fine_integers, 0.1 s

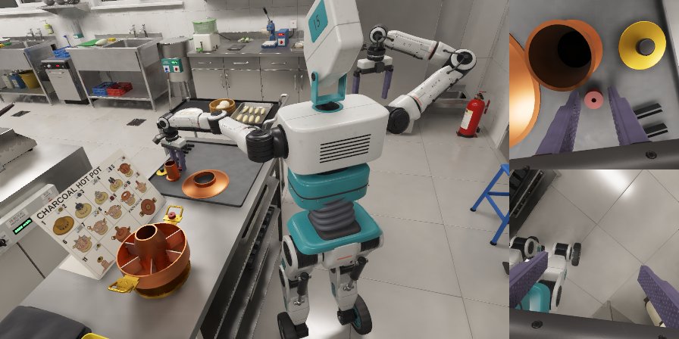R 299 -309 329, 0 0 -100, 0 -100 0, 128. L 546 555 26, 0 -1 -100, 70 71 -1, 39. Base. Camera -797 431 859, 81 -15 -57, -24 -97 -8
29924,-30869,32893,-31399,4,-12,12800,54622,55510,2570,-11930,-29061,104,3946,0,0,0

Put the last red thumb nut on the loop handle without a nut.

29924,-30876,32889,-31398,5,-11,12800,54624,55491,2617,-11933,-29062,107,46,0,-3,1
